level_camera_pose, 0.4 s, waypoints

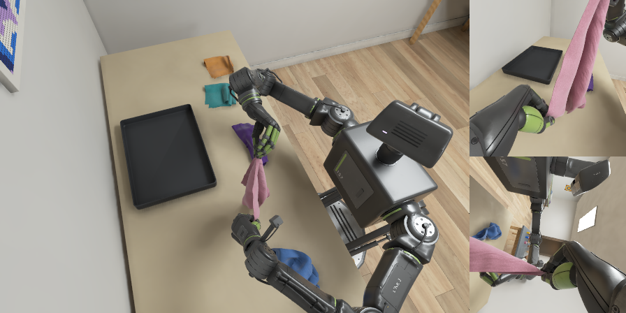R 74 677 423, -27 44 -86, 92 -15 -36, 0, tips 12 39 125, 21 47 124, 4 47 126, -13 47 122, -27 49 110. L 68 891 306, 39 80 45, 81 -6 -59, 0, tips 14 -39 125, 20 -50 125, 3 -47 126, -13 -47 122, -28 -49 109. Base. Camera 1835, 0 85 52, 100 0 0
R518669356473544414592485464000t500500500i500500500m500500500r500500500l500500500 L517723326539580545581494441000t500500500i500500500m500500500r500500500l500500500 B500500500

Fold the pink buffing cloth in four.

R511672357470544415591486461000t504521492i498490496m501495497 L515717317525586545589498455000t504480492i499511496m501505497
